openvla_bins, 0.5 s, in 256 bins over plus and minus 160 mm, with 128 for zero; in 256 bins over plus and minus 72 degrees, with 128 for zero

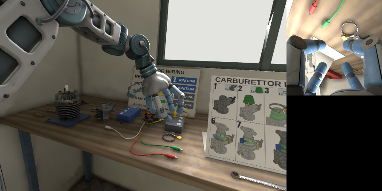R 99 63 539, 47 86 20, 34 -38 86, 55, tips 0 -37 158, 37 0 158, 0 37 158, -37 0 158. Base. Camera 316, 4 -97 -25

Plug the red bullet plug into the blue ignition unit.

117 159 91 143 182 134 88 128 128 128 128 128 128 128 128 128 128 128 128 128 128 128
